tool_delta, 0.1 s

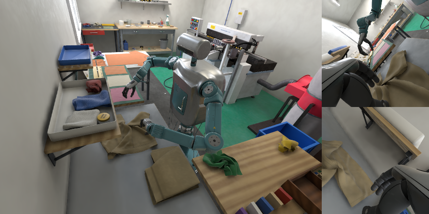R -212 689 1052, -19 97 -16, -68 -25 -69, 38, tips 15 20 124, 21 73 125, 4 73 125. L -53 729 724, -30 92 27, 38 38 -85, 43, tips 15 -18 124, 21 -76 126, 4 -76 125. Base. Camera 860, 4 59 80, 100 -7 0

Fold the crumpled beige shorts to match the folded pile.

R501471492503503490499t500500500i500500500m500500500 L517479508500504499501t500500500i500500500m500500500 B500500500
